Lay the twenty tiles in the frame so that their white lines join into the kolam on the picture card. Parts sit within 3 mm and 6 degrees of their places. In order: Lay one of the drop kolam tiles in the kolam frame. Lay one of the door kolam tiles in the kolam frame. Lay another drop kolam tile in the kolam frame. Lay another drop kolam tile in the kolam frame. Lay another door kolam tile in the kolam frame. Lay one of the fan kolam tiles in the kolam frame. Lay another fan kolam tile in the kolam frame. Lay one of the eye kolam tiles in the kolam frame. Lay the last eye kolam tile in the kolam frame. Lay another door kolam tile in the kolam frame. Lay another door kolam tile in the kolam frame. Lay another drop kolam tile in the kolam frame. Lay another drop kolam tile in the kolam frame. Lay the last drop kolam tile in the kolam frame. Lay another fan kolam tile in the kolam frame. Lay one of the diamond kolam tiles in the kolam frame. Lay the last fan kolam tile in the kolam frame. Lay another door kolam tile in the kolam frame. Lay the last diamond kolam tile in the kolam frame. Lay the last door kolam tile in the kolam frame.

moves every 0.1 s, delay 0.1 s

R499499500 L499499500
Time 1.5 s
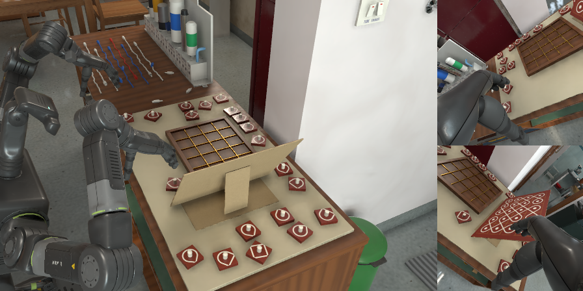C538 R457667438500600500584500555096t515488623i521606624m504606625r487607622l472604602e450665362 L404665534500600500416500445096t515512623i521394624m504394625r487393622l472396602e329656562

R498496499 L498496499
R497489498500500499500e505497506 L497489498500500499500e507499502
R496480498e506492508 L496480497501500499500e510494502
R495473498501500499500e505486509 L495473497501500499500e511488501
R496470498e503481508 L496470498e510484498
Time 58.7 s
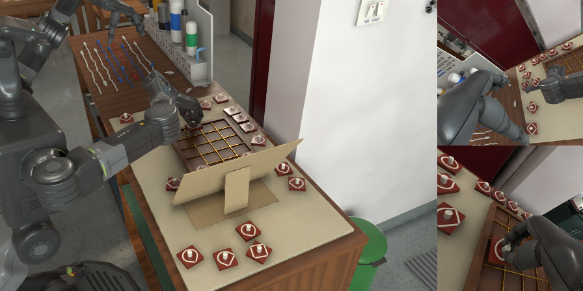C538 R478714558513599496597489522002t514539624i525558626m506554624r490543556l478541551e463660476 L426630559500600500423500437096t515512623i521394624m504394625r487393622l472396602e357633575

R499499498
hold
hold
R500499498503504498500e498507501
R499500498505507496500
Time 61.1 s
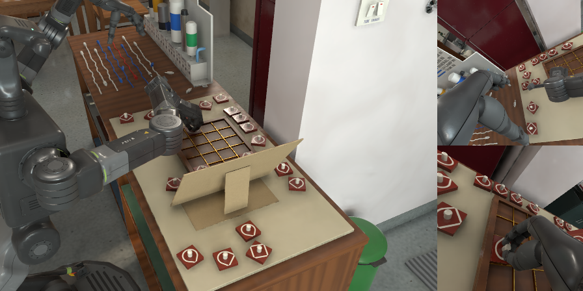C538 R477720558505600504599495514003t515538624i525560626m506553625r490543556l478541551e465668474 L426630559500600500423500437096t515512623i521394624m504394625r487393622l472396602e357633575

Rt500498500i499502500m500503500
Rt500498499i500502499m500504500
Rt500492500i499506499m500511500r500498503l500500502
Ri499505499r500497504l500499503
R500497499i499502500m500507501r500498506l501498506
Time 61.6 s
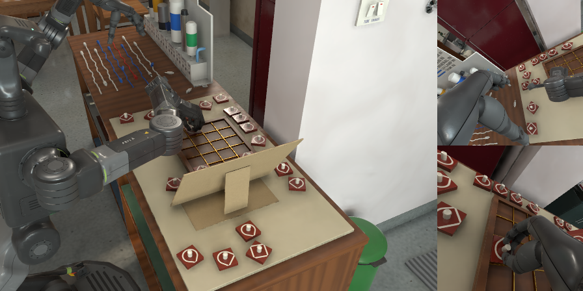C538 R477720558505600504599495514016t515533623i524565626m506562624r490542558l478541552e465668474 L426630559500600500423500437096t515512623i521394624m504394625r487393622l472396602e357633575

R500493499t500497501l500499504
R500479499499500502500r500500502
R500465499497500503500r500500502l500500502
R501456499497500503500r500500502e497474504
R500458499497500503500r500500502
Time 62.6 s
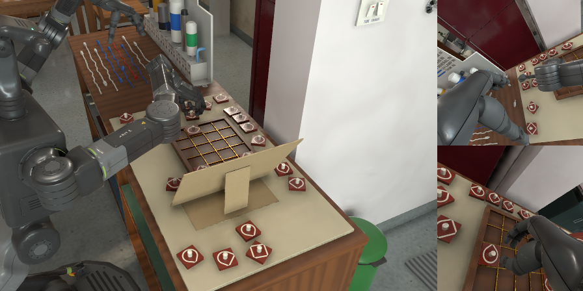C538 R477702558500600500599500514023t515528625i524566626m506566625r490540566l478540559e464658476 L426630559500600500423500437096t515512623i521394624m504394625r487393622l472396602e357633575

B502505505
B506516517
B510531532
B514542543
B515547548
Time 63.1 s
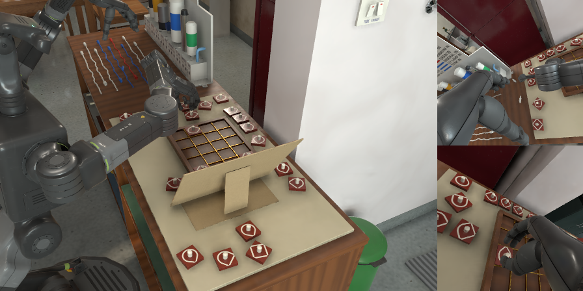C538 R468702571500600500598500520023t515528625i524566626m506566625r490540566l479539560e460658486 L417630569500600500426500432096t515512623i521394624m504394625r487393622l472396602e349633581

B514543544
R500497497500500500500 B510531532
R503496493 B505515516
B505510512
B510518521
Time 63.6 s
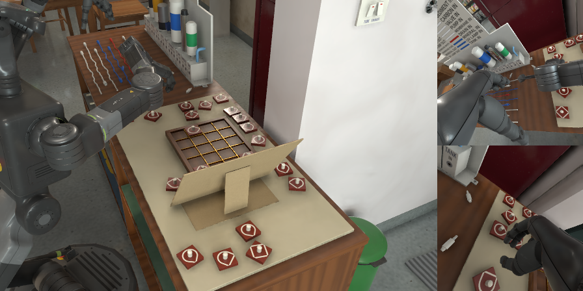C538 R445702600501600499595500531023t515528625i524566626m506566625r490540566l479539560e448657515 L394630592501600499435500424096t515512623i521394624m504394625r487393622l472396602e325633595

B518533537
B523543547
B523544548
B520537541
B512522525
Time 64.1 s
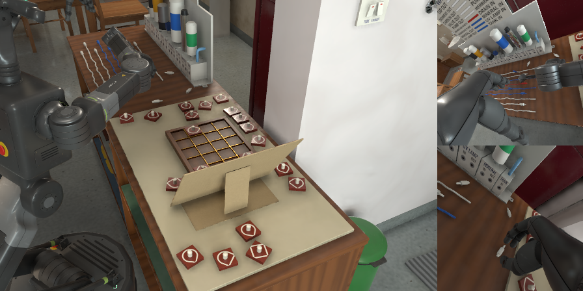C538 R419704631500600498590500544023t515528625i524566626m506566625r490540566l479539560e433658543 L369631617501600499446499416096t515512623i521394624m504394625r487393622l472396602e302633607

hold
hold
hold
hold
hold
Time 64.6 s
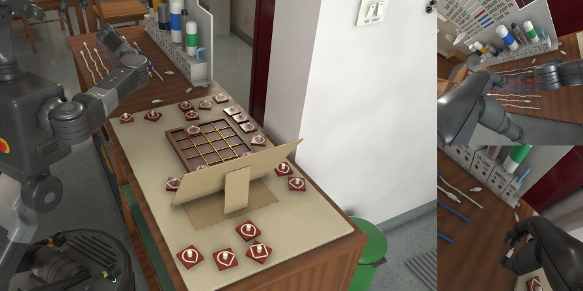C538 R415702633500600500589500546023t515528625i524566626m506566625r490540566l479539560e430657552 L366629617500600500448500415096t515512623i521394624m504394625r487393622l472396602e296632610

hold
hold
hold
hold
hold
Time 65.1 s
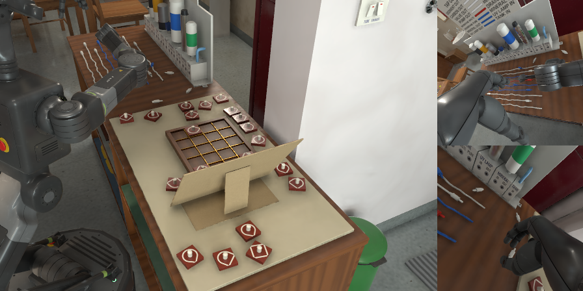C538 R414702635500600499589500546023t515528625i524566626m506566625r490540566l479539560e429658552 L365630618500600500448500414096t515512623i521394624m504394625r487393622l472396602e295633611

hold
R507499495 L500499499
R516499491500501500500
R531500484
R541501478500501500500
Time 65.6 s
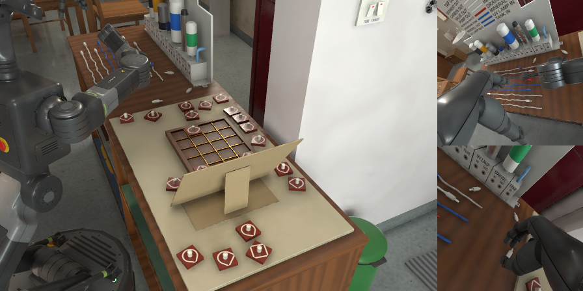C538 R417702633500600499589500546023t515528625i524566626m506566625r490540566l479539560e431658551 L365630619500600500448500414096t515512623i521394624m504394625r487393622l472396602e295633611

R549502474500501500500
R549504474500502500500e540502473
R550507474e538502471
R549508474500502500500
R550510474
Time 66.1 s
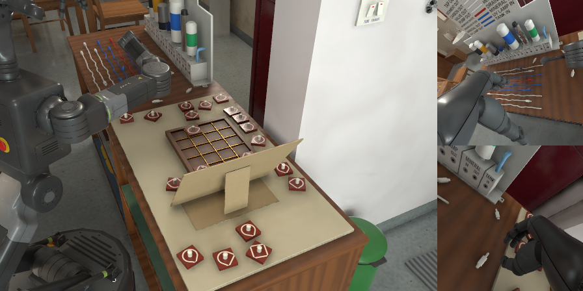C538 R441705622500600500590500544023t515528625i524566626m506566625r490540566l479539560e450659540 L365630618500600500448500414096t515512623i521394624m504394625r487393622l472396602e295633611

R549511474
R548513475500501500500
R545515476500502500500e522506473
R533513483
R522511488500501500500
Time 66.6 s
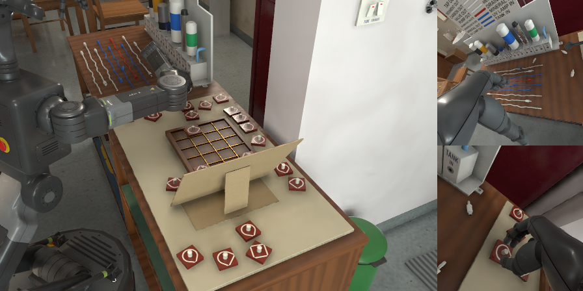C538 R463711611500600500591500542023t515528625i524566626m506566625r490540566l479539560e464663525 L365630618500600500448500414096t515512623i521394624m504394625r487393622l472396602e295633611

R510506494
hold
hold
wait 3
R499499500
hold
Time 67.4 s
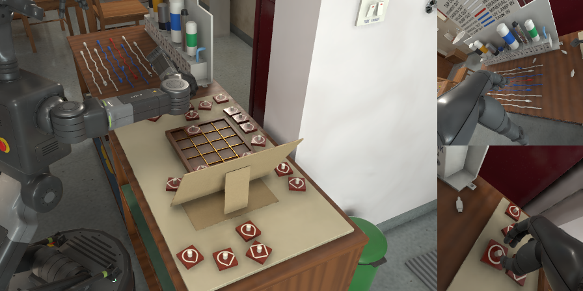C538 R467714609500600500591500541023t515528625i524566626m506566625r490540566l479539560e467664522 L365630618500600500448500414096t515512623i521394624m504394625r487393622l472396602e295633611

hold
hold
R500504498
R500509498t500502500i500498500m501498500
R500514498t501505499i500497499m500498499r500500499l500500499
R500514499t500503500i500497500m500498500r499500500
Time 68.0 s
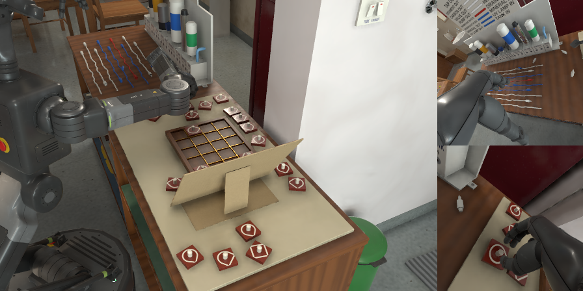C538 R467716609500600500591500541022t515528625i524565626m506566625r490540566l479539560e467665522 L365630618500600500448500414096t515512623i521394624m504394625r487393622l472396602e295633611

R500513499t500502500m500499500
R500509499t500506498i500497499m500497499r500500499l500500499
R500505499t500504500i500496500m500496500r501500500l500499500
R499503499t500503500i500495500m500496500
R500503499t500501501m500497501r500500501l500500501
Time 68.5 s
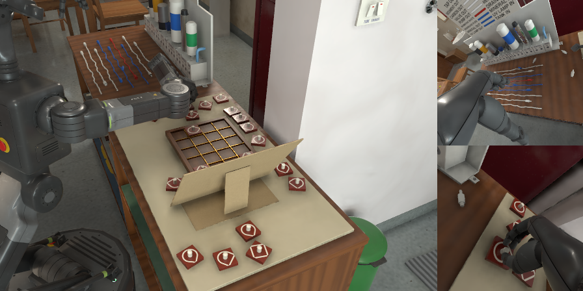C538 R467721609500600500591500541011t515535623i524561625m506562624r490540565l479539559e466668521 L365630618500600500448500414096t515512623i521394624m504394625r487393622l472396602e295633611

R500502499t500503500i500499500m500496500
Rt500499500i500501500m500495500
R500500499t500501500i500499500m500499500
Rt500507498i499496499m500498499r500500499l501500499
Rt501514496i499493498m500496498r500500497l501500497
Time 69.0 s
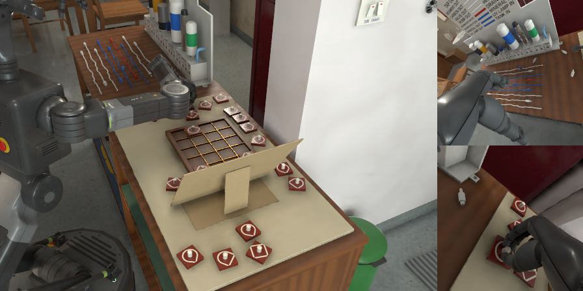C538 R467723609500600500591500541009t515534625i524559626m506557626r490540566l478539560e466669522 L365630618500600500448500414096t515512623i521394624m504394625r487393622l472396602e295633611

Rt501511496i499495498m500497498
R499495499t501511496i499494498m500495497r500500497l501500497
R499488499r500500497l501500498
R499475498500501499500r500500497l500500498e501486501
R499462495499501498500t501511497i498493498r500500497l500500498e502479500
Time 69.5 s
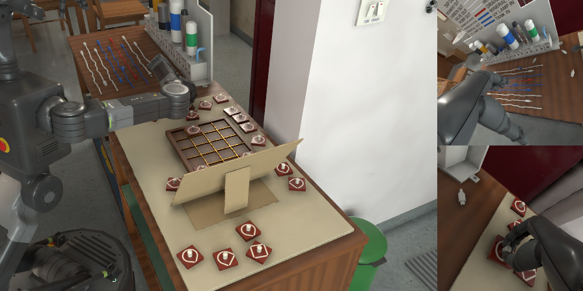C538 R467721609500600500591500541005t515537624i524558625m506557625r490540562l479539556e466668522 L365630618500600500448500414096t515512623i521394624m504394625r487393622l472396602e295633611

R499458483499500497500r500500497l500500498
R497467465499500497500t501512496l500501498
R497481449499500497500r500501498l500501498
R496490442499501498500t502514495i499492497m499494497
R497495440499501498500t502515494m499493497r500501498l500501498e518497457
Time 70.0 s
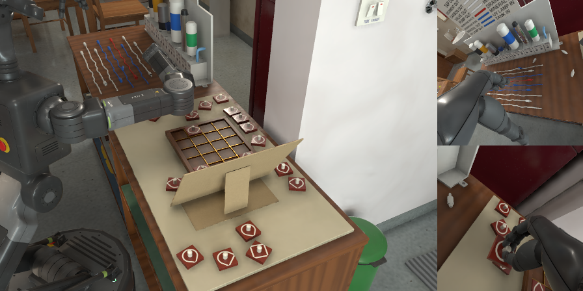C538 R466707598505600499591496541005t515537624i523558626m506557625r490540558l479540553e472661514 L365630618500600500448500414096t515512623i521394624m504394625r487393622l472396602e295633611

R496499439498501498500r499501499e516497456
R496501440498500498500i498491497r499501499l500501499e513498456
R495502441498500498500i498491496r499502499e511501455
R496505443498501498500e508502457
R496512447498501498500e505505460
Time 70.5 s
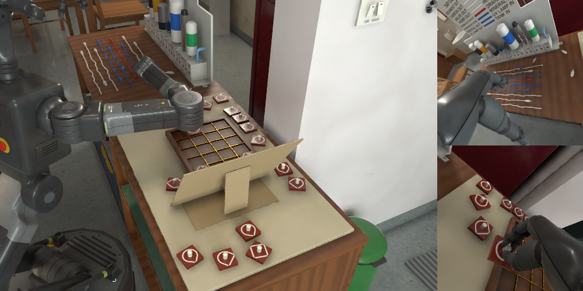C538 R465706567509600497591493540003t515538623i524557625m506556624r490542556l478542551e480660488 L365630618500600500448500414096t515512623i521394624m504394625r487393622l472396602e295633611

R497517458498501498500e503507469
R498518476e501507483
R499513490499500499500
R499507498
hold
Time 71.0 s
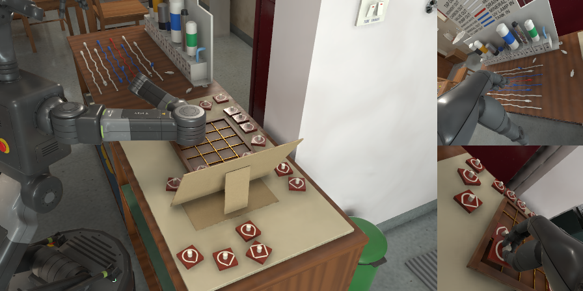C538 R465713553511599495591491539003t515539623i525558625m506556624r490543556l478542551e481663480 L366630618500600500448500414096t515512623i521394624m504394625r487393622l472396602e295633611

hold
hold
R498500498502504496500
R497502498504507493500
R496506498503506493500
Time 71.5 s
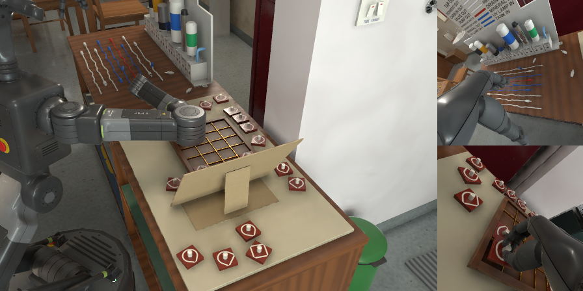C538 R465714552513599496592490538003t515539623i525558625m506556624r490543556l478542551e481663480 L366630618500600500448500414096t515512623i521394624m504394625r487393622l472396602e295633611

R498507499501503497500
R499508499500501499500t501513496i497490497m500495498
R499506500
R496505500
R494502502
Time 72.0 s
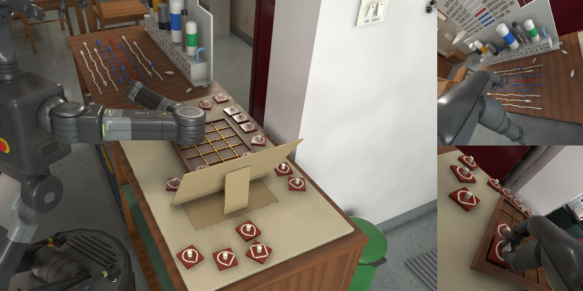C538 R464717552518598497593483533004t515538624i524558626m506557625r490543556l478542551e480666483 L365630618500600500448500414096t515512623i521394624m504394625r487393622l472396602e295633611

R495502501501500503500
R498503500503500507500
R501505498503500509500
R502505498503500509500
R501504498
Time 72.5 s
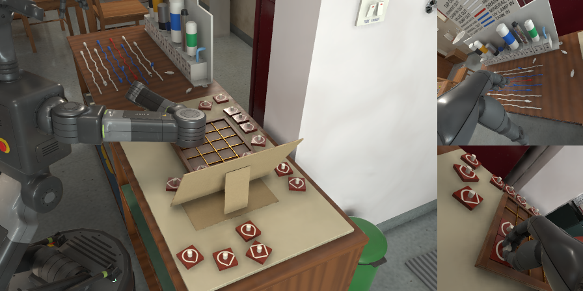C538 R463719553512599500594489532003t515539624i524558626m505557625r490543556l478542551e481667481 L366630618500600500448500414096t515512623i521394624m504394625r487393622l472396602e295633611

Ri498489496m500493497
hold
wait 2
R500500499t501506498i498495498m500497499
Rt500501500i500501500m500500501
Rt500499500m500501500
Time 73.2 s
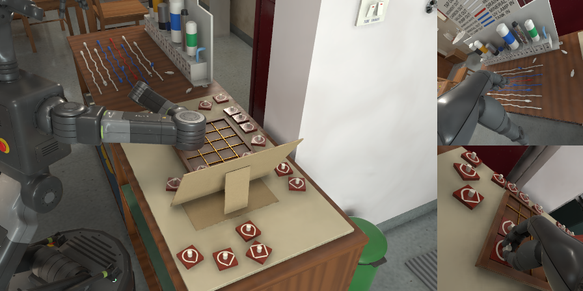C538 R464720553508600501595492532003t514539624i524558626m505557625r490543556l478542551e481667479 L365630618500600500448500414096t515512623i521394624m504394625r487393622l472396602e295633611

R500500498t500499500i500502500m500502500
Rt500498500i500502500m500502500
R500499499t500497500i500503500m500503500
Rt500491500i500507500m500507500r500500503l500499503
Rt500489500i499506500m501505500r500499504
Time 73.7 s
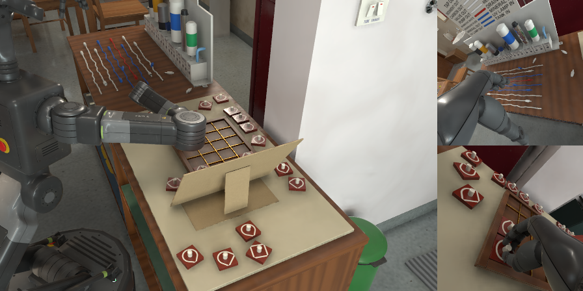C538 R464720552507600501595493532012t515535624i525563626m505562625r490543557l478541551e481667478 L365630618500600500448500414096t515512623i521394624m504394625r487393622l472396602e295633611

R499498500t500489500i499503499m501504500r501497505l501498506
R499496500501499500500t501492501r500498505
R499491500501497501500t501494501i500499500r500500504l500500503
R501485503500494501500t500501500r500501503l500500502
R506479514500491501500t500504500r500500502l500500502
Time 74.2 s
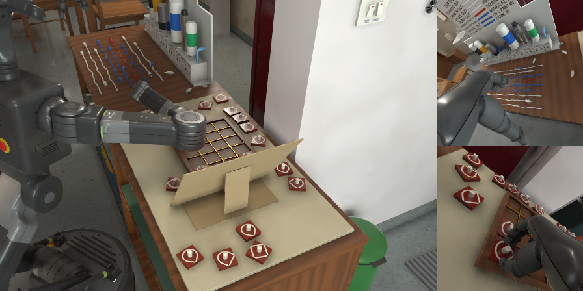C538 R464718553506600502594493534028t515523624i524566625m506566625r490541563l478540557e481666477 L366630618500600500448500414096t515512623i521394624m504394625r487393622l472396602e295633611

R511476527500488501500r500500502e500487506
R517481540500487501500e500489514
R520488548499487501500r500500501e499493523
R521494551499487501500e498498528
R521495553500487501500e497499529
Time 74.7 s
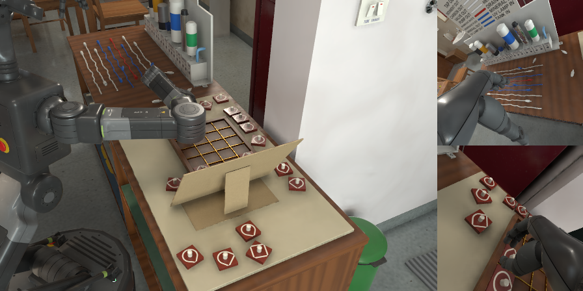C538 R472710571504600501584496554023t515527624i524566626m506566625r490541566l478539559e481662484 L366630618500600500448500414096t515512623i521394624m504394625r487393622l472396602e295633611

R521498552500487501500e496500530
R521499552500487501500e494501532
R521501552500486501500e492502536
R521502552500487501500e490503536
R520506549500487501500e488504537
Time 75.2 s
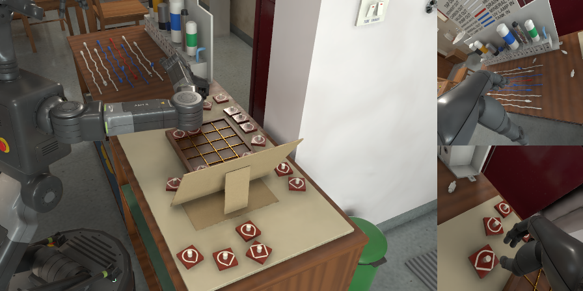C538 R481710594501600500572499569023t515527624i524566626m506566625r490541566l478539559e478661497 L365630618500600500448500414096t515512623i521394624m504394625r487393622l472396602e295633611

R518507544500488500500
R513508533500489500500
R508507521501492500500
R503505508
R501502502
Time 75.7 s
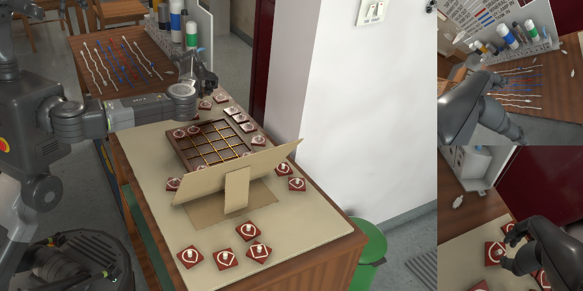C538 R488713611500600500559500581023t515527624i524566626m506566625r490541566l478539559e473663511 L365630618500600500448500414096t515512623i521394624m504394625r487393622l472396602e295633611

hold
R499499499500500500500
R499499499
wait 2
R499502499
R500507499i500499500
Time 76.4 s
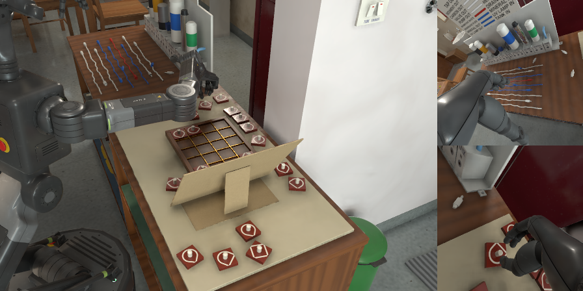C538 R488714611500600500559500581023t515527624i524566626m506566625r490541566l478539559e473664512 L365630618500600500448500414096t515512623i521394624m504394625r487393622l472396602e295633611

R500512499t500503500i500498500m500499500
R501515500t500508498i499496499m500497499r500500499l501500499
R500514500t500504500i500497500m500496500r500499500l501500500
R500511500t500504499i500497499m500498499
R499506499t500499501i500499500m500499500r500500501
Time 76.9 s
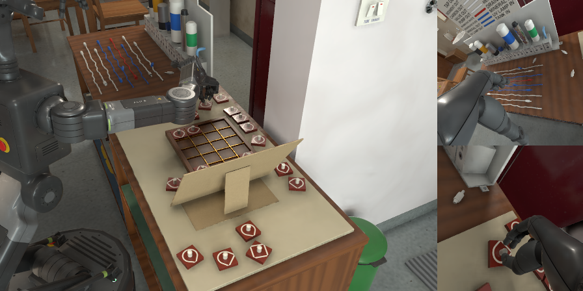C538 R488720612500600500559500581015t515533624i524562625m506563625r490540566l479539559e472667512 L365630618500600500448500414096t515512623i521394624m504394625r487393622l472396602e295633611

R499504499t500502500i500496500m500496500
R499502499m500497501
R500503499t500504500i500496500m500496500
Ri500495500m500495500
Rt500498500i500497500m500495500
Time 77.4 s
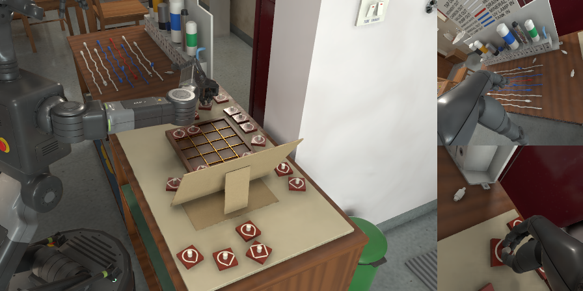C538 R488723611500600500559500581009t515534624i524558625m506559625r490540566l479539559e472668512 L365630618500600500448500414096t515512623i521394624m504394625r487393622l472396602e295633611

R499499499t500501500i500499500m500500499
R499499499t500509497i499497498m500499498r500500498l500500499
Rt501516495i499495498m500497498r500500497l500500497
R500497499t502518494i498493497m500493497
R500492499500503500500t502515495r500500497
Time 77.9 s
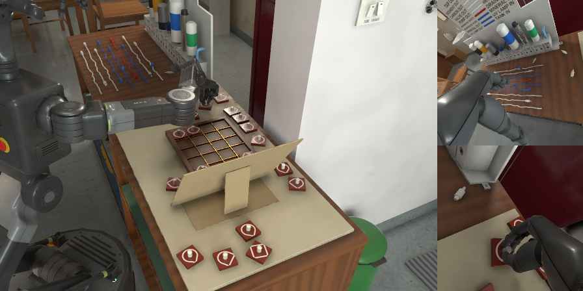C538 R488723611500600500559500581005t515537624i524556625m506558625r490540564l479540557e472668512 L365630618500600500448500414096t515512623i521394624m504394625r487393622l472396602e295633611

R500483499500508500500i498492497m499492497r500500497l501501498
R499469498499513501500l501501498e498483508
R498460493499517502500r500500497l500501498e500478504
R497462476499519502500
R497473457499519502500r500501497l500500498
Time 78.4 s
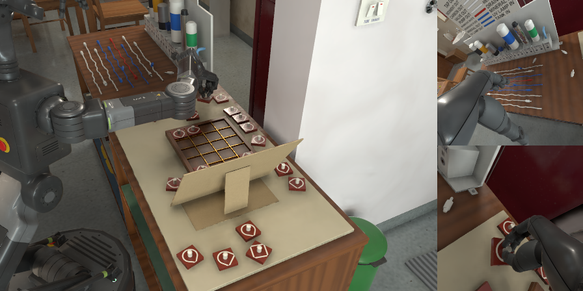C538 R488711610498600499572502569004t515537624i524556625m506557625r490540560l479541554e472663513 L365630618500600500448500414096t515512623i521394624m504394625r487393622l472396602e295633611

R497483444499519502500
R496490440499519503500r500501498l500501498
R495495440499519503500e511496461
R495498440498519503500r499501498e509496460
R495499440499520502500e507497460
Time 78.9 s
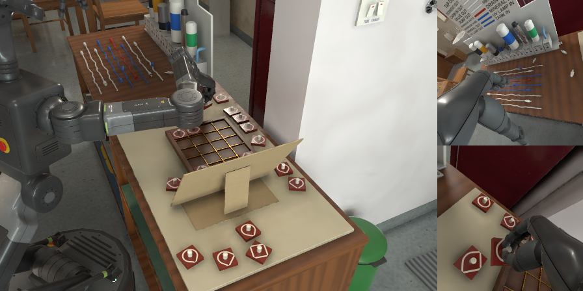C538 R486705584494600500590505543004t515537624i524556625m506557625r490541557l478542552e478660496 L366630618500600500448500414096t515512623i521394624m504394625r487393622l472396602e295633611

R495502439499520503500
R496503439499519503500
R496506441499519503500
R496510446499519503500
R496515455499519503500
